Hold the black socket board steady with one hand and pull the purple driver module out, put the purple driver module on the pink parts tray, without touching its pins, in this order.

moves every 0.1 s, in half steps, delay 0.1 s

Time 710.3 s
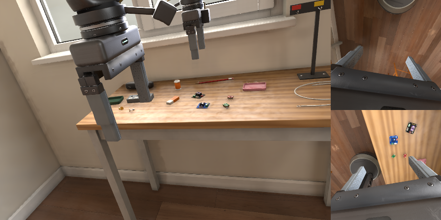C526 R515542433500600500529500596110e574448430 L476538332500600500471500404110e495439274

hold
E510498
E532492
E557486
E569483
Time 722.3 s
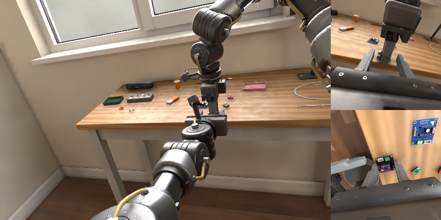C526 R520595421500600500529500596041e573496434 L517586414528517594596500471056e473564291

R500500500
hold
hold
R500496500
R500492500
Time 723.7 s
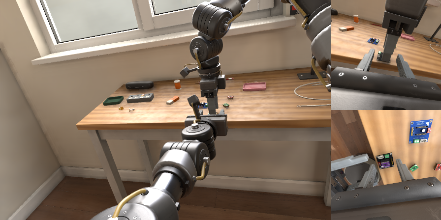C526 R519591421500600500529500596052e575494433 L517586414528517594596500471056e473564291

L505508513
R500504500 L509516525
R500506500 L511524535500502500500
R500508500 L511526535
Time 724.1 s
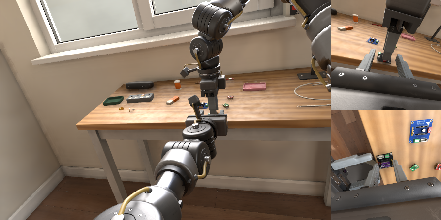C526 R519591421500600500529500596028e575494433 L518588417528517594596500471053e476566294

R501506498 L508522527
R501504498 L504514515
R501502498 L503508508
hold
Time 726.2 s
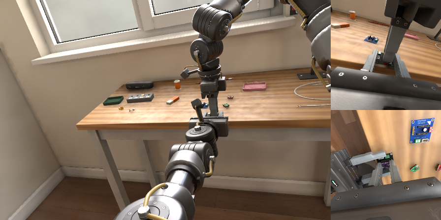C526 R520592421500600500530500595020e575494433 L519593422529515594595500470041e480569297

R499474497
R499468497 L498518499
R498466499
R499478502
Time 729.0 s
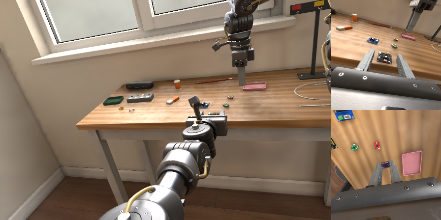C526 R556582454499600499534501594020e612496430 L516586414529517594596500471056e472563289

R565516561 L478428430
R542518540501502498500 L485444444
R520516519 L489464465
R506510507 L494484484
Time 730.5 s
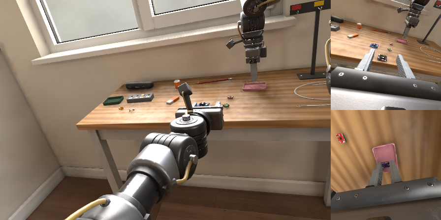C526 R567586465500600500535500594020e616499430 L512573401529517594595500470056e464554279

R500504500
R500510500
R500520500
R500526500
R500526500
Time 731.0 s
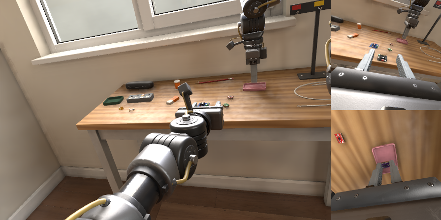C526 R567588465500600500535500594020e616501431 L512573401529517594595500470056e464554279

R501520498
R501512498
R501506498
hold
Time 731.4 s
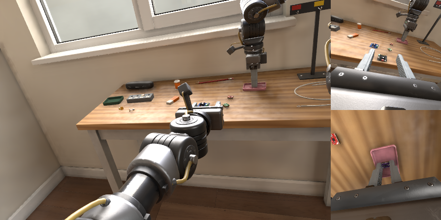C526 R567592465500600500535500594020e616503432 L512573401529517594595500470056e464554279

R500502500
hold
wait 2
R501498498500500500510
R501498498500500500506
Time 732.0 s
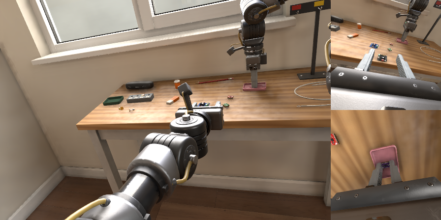C526 R567592465500600500535500594020e616503432 L512573401529517594595500470056e464554279

hold
R500500500
R500496500
R500490500
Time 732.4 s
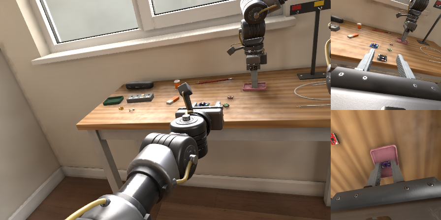C526 R567592465500600500535500594026e617503432 L512573401529517594595500470056e464554279

R497476497502500501530
R494458493
R478450480
R456458459500498500500
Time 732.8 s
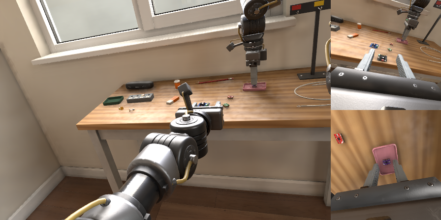C526 R566586463500600500535500594050e616499430 L512573401529517594595500470056e464554279

R434474441
R421490427498496499500
R415498420e447484508
R412500416497496501500
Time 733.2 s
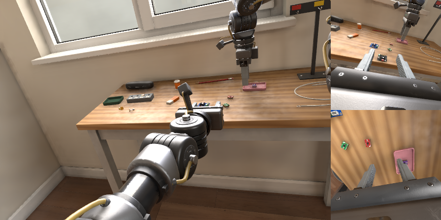C526 R552582450500600500533500594056e609496431 L512573401529517594595500470056e464554279

R410500416
R409500417499496502500
R409500417
R411500418499496502500
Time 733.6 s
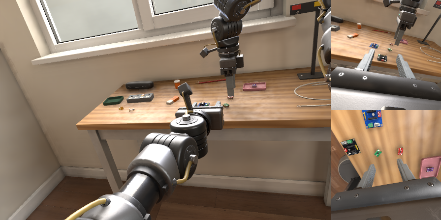C526 R535582435500600501532499595056e594491431 L512573401529517594595500470056e464554279

R418504421
R429514432
R449518452499498502500
R470518474
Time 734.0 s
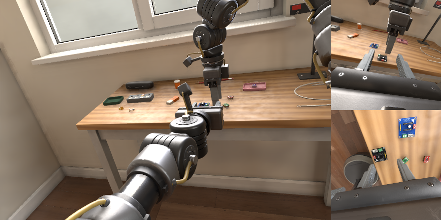C526 R521585421501600501530499595056e578488428 L512573401529517594595500470056e464554279

R489512491
hold
R500502500
hold
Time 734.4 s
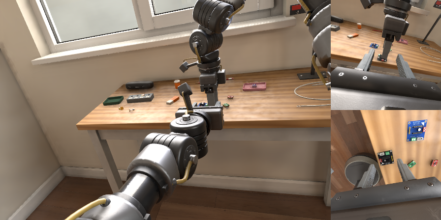C526 R520586420500600500530500596056e576488428 L512573401529517594595500470056e464554279

hold
R500506500
R500514500
R500526500500502500500
R500534500
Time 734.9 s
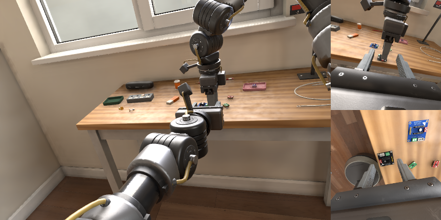C526 R520589420500600500530500595056e575490429 L512573401529517594595500470056e464554279

R502534501
R502528501500502500500
R500518500
R500510500
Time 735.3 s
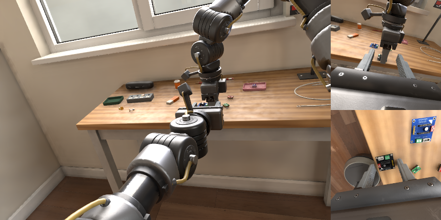C526 R520594421500600500531500595056e573492431 L512573401529517594595500470056e464554279

hold
hold
R500500500
R500500500500500500479
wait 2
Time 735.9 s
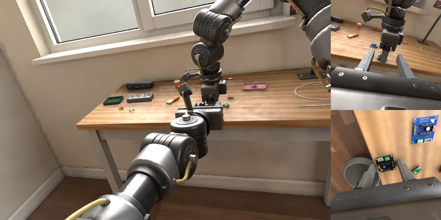C526 R520595421500600500531500595055e573493432 L512573401529517594595500470056e464554279

hold
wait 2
R498496499
R499492497500500500490
R501482498
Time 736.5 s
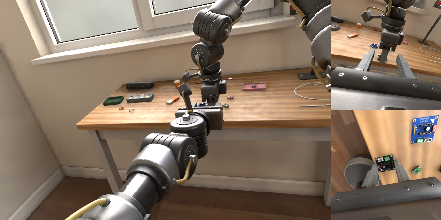C526 R520595421500600500531500595041e573492431 L512573401529517594595500470056e464554279

R501472498
R500470500
R500476500
R500486500
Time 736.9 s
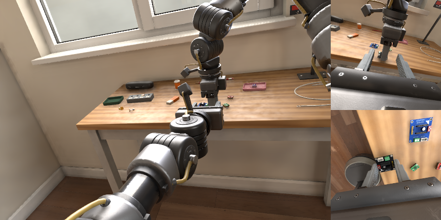C526 R520590420500600500531500595041e575490430 L512573401529517594595500470056e464554279

hold
R500498500
hold
hold
R500492500
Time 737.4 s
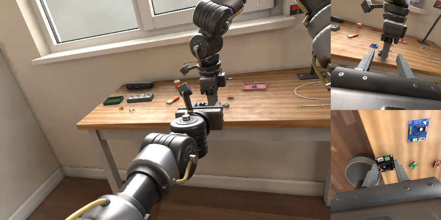C526 R520589421500600500531500595041e575490429 L512573401529517594595500470056e464554279

R499482502500498500500
R500472511500492500500
R497466523500484500500
R493474541500474500500
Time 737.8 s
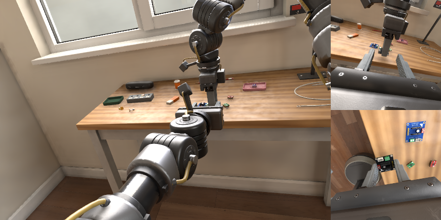C526 R519584423500600500526500596041e577488428 L512573401529517594595500470056e464554279

R492486553501466498500
R491496561501462498500
R490500563500460500500
R490500563502458501500
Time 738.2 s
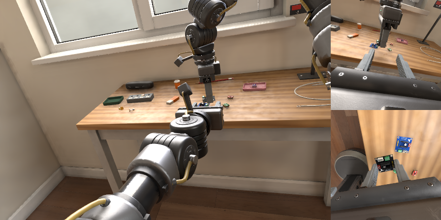C526 R518582434500600499502501600041e576488428 L512573401529517594595500470056e464554279

R490500563502458501500
R490500563502460501500
R490500563500458500500
R490500563500458500500
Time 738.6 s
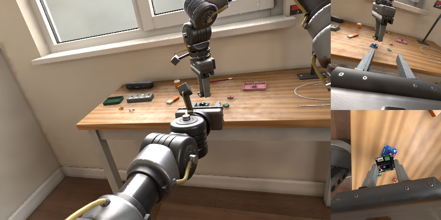C526 R516583446500600500475501597041e573489429 L512573401529517594595500470056e464554279

R489498565502458501500
R490498563502460501500e476516509
R490500563502460501500
R491502561500460500500
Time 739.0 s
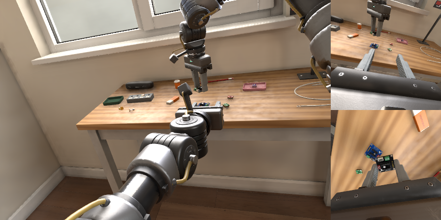C526 R514582458500600500449500586041e568491430 L512572401529517594595500470056e464554279

R490504559500460500500
R491516551500466500500
R494532539502474501500
R499546523502486501500
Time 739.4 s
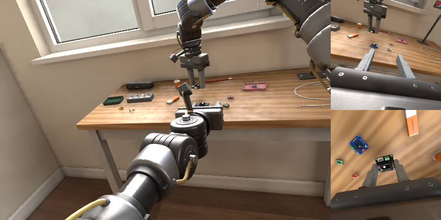C526 R512586468500600499431501572041e562494431 L512573401529517594595500470056e464554279

R498552510502494501500
R499542502
R500528500
R501516498
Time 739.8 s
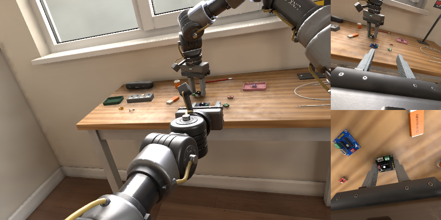C526 R512594470500600500429500570041e561499433 L512573401529517594595500470056e464554279

hold
hold
R500500500
hold
hold
R500500500500500500513
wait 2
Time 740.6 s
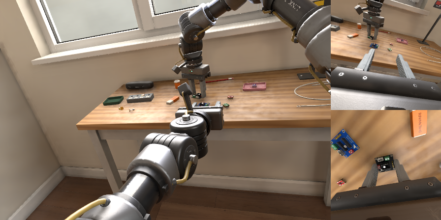C526 R512595470500600500429500570041e561499434 L512573401529517594595500470056e464554279

hold
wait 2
R500494500
R500486500
R500468500
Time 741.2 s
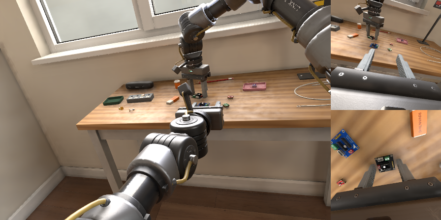C526 R512595470500600500429500570054e561499433 L512573401529517594595500470056e464554279

R501444498
R499426497
R498416499
R500428500
